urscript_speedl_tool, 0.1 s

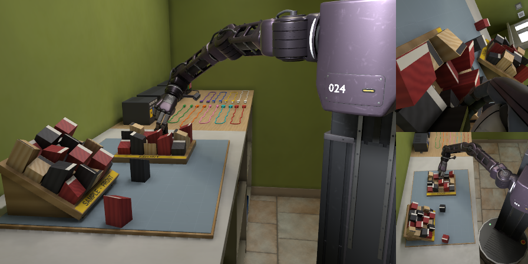R -132 314 1260, -36 93 5, -20 -2 -98, 39, tips 8 11 104, 19 63 105, 5 64 105, -9 36 47, -18 35 43. Base. Camera 393, -1 25 97, 100 2 0

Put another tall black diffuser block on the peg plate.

speedl(in_tool([-0.016, 0.000, -0.039, 0.03, 0.01, -0.01]), a=5)
rq_move(81)
set_thumb([0.020, -0.015, 0.004])
set_index([0.005, 0.027, 0.000])
set_middle([0.000, 0.017, 0.000])
set_ring([0.001, -0.006, 0.016])
set_little([-0.002, -0.005, 0.010])
set_base([0.000, 0.000, 0.00])
